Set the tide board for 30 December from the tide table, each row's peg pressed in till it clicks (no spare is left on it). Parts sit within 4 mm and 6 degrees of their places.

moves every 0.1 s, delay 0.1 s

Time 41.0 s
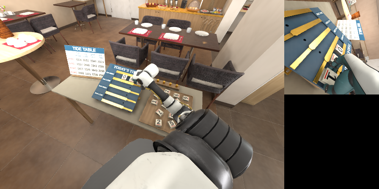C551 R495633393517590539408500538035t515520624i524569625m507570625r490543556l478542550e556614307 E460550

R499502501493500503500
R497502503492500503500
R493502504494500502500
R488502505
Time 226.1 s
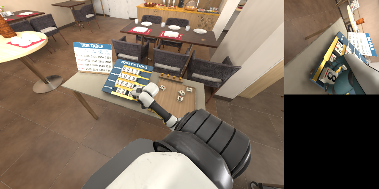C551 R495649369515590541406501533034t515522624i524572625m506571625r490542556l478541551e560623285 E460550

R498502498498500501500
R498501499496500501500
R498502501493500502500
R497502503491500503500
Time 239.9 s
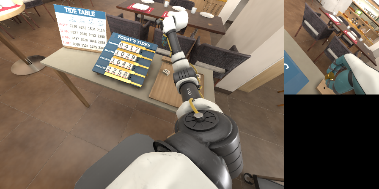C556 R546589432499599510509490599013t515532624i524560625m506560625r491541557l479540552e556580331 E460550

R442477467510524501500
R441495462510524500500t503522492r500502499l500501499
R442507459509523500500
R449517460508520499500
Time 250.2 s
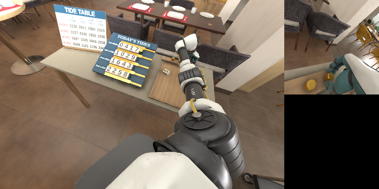C556 R604621420500600499591500541023t515528625i524566625m506566625r490540566l479539560e562578330 E460550

Rt500504500i500495500
R500496497t500505500i500495500m500495500
Rt500500499m500501500
Rt501509497i499496498m500497498l500501499
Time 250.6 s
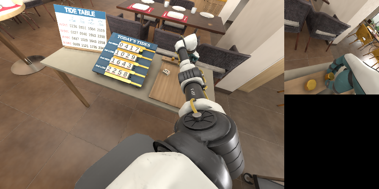C556 R604621420500600499591500541017t515530625i524561626m506563626r490540566l479539560e562578330 E460550

Rt502518494i498493497m499493497r500500497l500500497
Rl501500497
R499493496i499492498r500500497l501500497
R499488496t501515495r500500497l501501497
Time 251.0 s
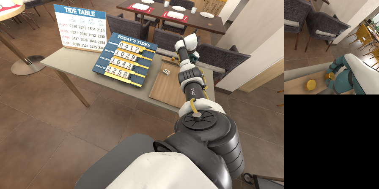C556 R604621420500600499591500541014t515533624i523561625m506562625r490540563l479539557e562578330 E460550

R499481496
R496476496501500500500r500500497l500500498
R490473495502499499500t502516495i498491497m500492497r500500497l500500498
R482473494502498498500t502519494i498490496m500490496l500500498
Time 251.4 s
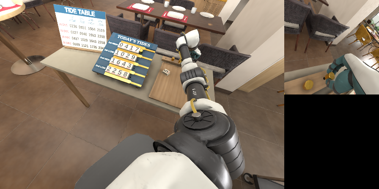C556 R603614420500600500591500542014t515533624i524561626m506563625r490540560l479540554e564577329 E460550

R470476490502496498500t502521492i498489495m500489495r500501497l500501498
R459479487502495498500i498489496
R448480483503493497500l500501499
R440480481503492497500m500490496r499501499l500501499
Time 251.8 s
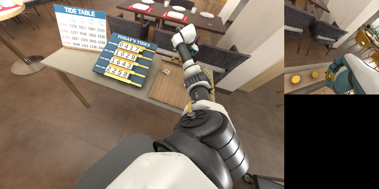C556 R590605416504600503588495547013t515533624i524560625m506562625r491541557l479540552e571580325 E460550

R436479479503491497500
R434477479504491497500
R434476480505491496500r500502499
R433475480505491497500
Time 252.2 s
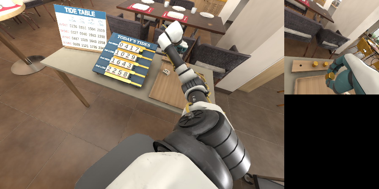C556 R565597409509599510582487556013t515533624i524561625m506562625r490542556l478541551e570586322 E460550

R433475480505492497500
R434476480505492497500
R433480480505492497500
R433486479506491498500
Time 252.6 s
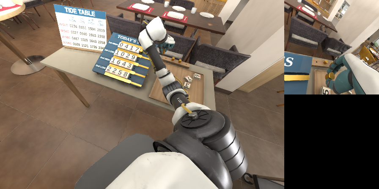C556 R539588402512598518574479564013t515533624i524561625m506562625r490543556l478541551e548597323 E460550

R433496479506491498500
R436505480506492498500
R444513482505493498500
R454518484504494498500
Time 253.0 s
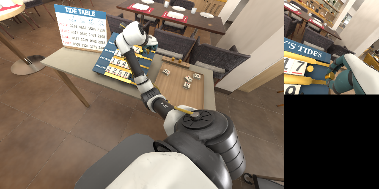C556 R512588395512595528565471570013t515533624i524561625m506562625r490543556l478541551e520605317 E460550

R468517488503496499500
R479512492502497499500
R491505496
R497501498
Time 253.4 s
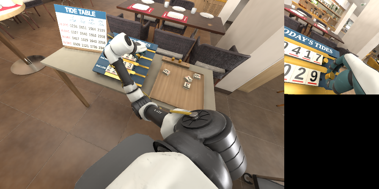C556 R500594391513594532560467573013t515533624i524561625m506562625r490543556l478541551e509610307 E460550

R500498499500500501500t503520493m499489495
hold
hold
R499501500501500499500
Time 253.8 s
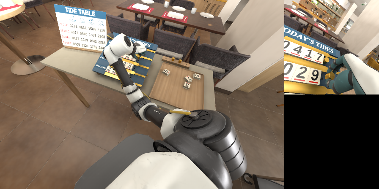C556 R500595391512594532560468573013t515533624i524561625m505562625r490543556l478541551e509610306 E460550

R498505502502500497500
R498509504502501496500
R499510504502501497500
R499509503
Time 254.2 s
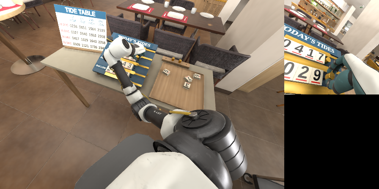C556 R500597393516593533560464572013t515533624i524561625m505562625r490543556l478541551e509611305 E460550

R500507501
R499504500
R499502500
R499502500
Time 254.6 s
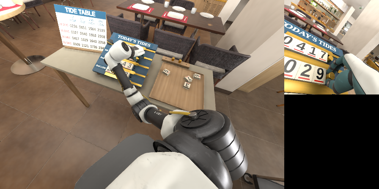C556 R499601394517593534559463571013t515533624i524561625m505562625r490543556l478541551e509612304 E460550

R500504501
R501506501
R501506501
R501505501
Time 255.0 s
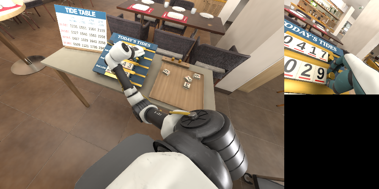C556 R500602395517592535560463571013t515533624i524560625m505562624r490543556l478541551e510613304 E460550

hold
hold
R500505500t503524491i498487495m500489495
R501509501t504529487i497484493m500486493
R501513502t504530486
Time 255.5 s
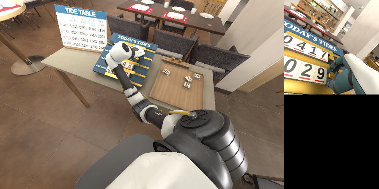C556 R500602395516592535560463571013t515533624i524560625m505562624r490543556l478541551e510613304 E460550

R501514503
R501513502m500485494
R501513501
hold
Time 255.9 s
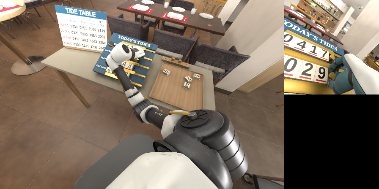C556 R500603396516592535560462571012t514534623i523560625m506562624r490543556l478541551e511613305 E460550

R501514502
R501515502
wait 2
R500506501t502516495i499492498m500492498
R499499500t500499500i500499500m500499500
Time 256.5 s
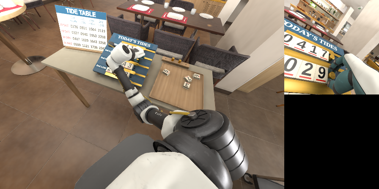C556 R500604396516592536560462570012t514534623i524560625m506562624r490543556l478541551e511614305 E460550

R499497499t500498500i500502500m500502500
R499496498t500497500i500504500m500504500
R498492496t501494500i500508500m500507500r500499502l500499502
R497486494t501492500i500507500m500507500r500496504l501497503
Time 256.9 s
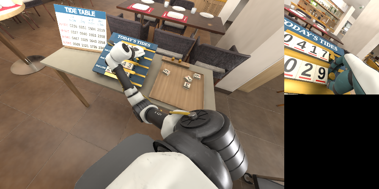C556 R500603395517593534560463571017t514531623i524562625m506564625r490543556l478541551e510613304 E460550

R496477492t502491501m500503500r500499505l500498505
R496469490t502493501r500499503l500499503
R500463490t501499501m500499501r500501505l500500502
R506462494499500499500l501500502
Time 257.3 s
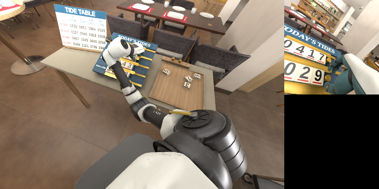C556 R499595392516593534559463571032t515522624i524569625m506570625r490541561l478539555e507611305 E460550

R519468504497501499500
R533477515495502499500r500500502
R549488525494503499500l500500502
R559496530493504499500r500499501
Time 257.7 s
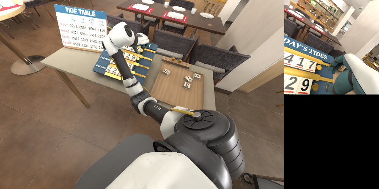C556 R506583394518594530560465572031t515523624i524569625m506569626r490541564l479539557e509604314 E460550

R566503530492505500500r500499501
R569506527493506501500l500500501
R571510524493507502500
R570513520494507502500
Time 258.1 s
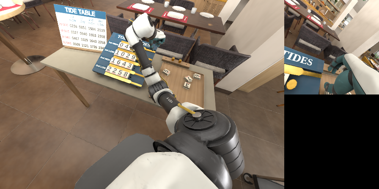C556 R531584405519596519565473571031t515523624i524569625m506569626r490540566l478539559e532597325 E460550

R571515517494508503500
R571517514495508504500
R572518511496509505500
R572519508496509505500
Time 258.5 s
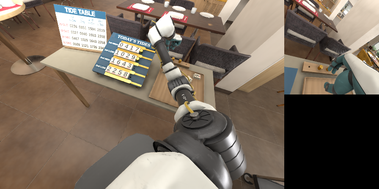C556 R560591413516598508573482566031t515523624i524569625m506569626r490540566l478539559e556589326 E460550

R572519506497510505500
R572520504498510505500
R571520501499511506500
R567519499500511506500
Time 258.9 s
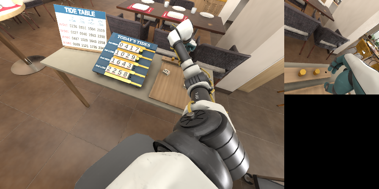C556 R589600416509600501582491556031t515523624i524569625m506569626r490540566l478539559e573579324 E460550

R559518497501510505500
R548518495501508504500
R532515494500505503500
R517510494500503501500
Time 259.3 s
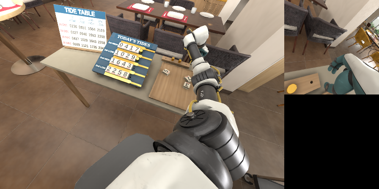C556 R613608416501600500590499544031t515523624i524569625m506569626r490540566l478539559e576574324 E460550

R506504495
hold
hold
hold
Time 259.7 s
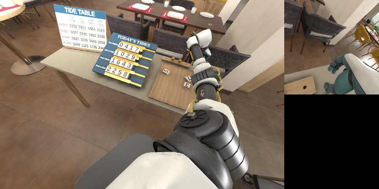C556 R618611415500600500591500541031t515523624i524569625m506569626r490540566l478539559e576573325 E460550

R499499497
R498499497
R493499499
R487500501
R476502505
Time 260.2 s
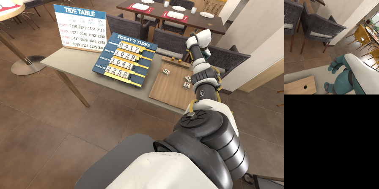C556 R617611415500600500591500541031t515523624i524569625m506569626r490540566l478539559e575574325 E460550

R466503509
R458504512
R456505513
R459507512499500500500
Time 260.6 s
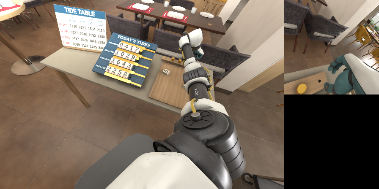C556 R605613419500600500591500541031t515523624i524569625m506569626r490540566l478539559e565576329 E460550

R466509509
R476510505
R487511501
R495509499
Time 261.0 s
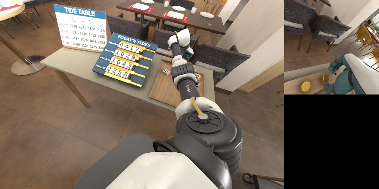C556 R591618424500600499591500541031t515523624i524569625m506569626r490540566l478539559e552575334 E460550

R498507497
hold
hold
hold
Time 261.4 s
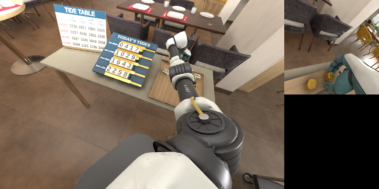C556 R590621425500600499591500541031t515523624i524569625m506569626r490540566l478539559e550576335 E460550

hold
R501498497t500505500i500497501m500494500
R501499497
Rt499505500i500496501m500494500
R500497497t499505500i500494500m500494500
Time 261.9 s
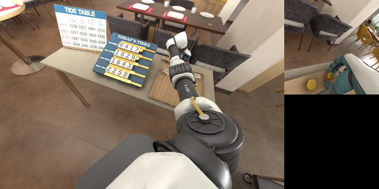C556 R590622425500600499591500541023t516527624i524567626m506564626r490540566l478539559e550575335 E460550

Rt500505500i500493500m500494500
Ri500493500m500494500
Rt500500499i500493499m500499499
Rt500503499i500497499m500497498
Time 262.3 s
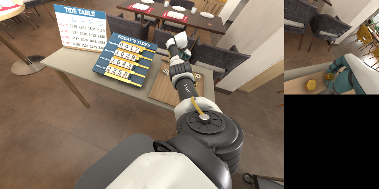C556 R590621425500600499591500541016t515529625i524560626m506560627r490540566l478539559e550575335 E460550

Rt501513497i499495498m500494497r500500499l501500499
R499496497t502521494i498493497m499490496r500500497l501500497
R499493497
R499488496t501518494i498492497r500500497
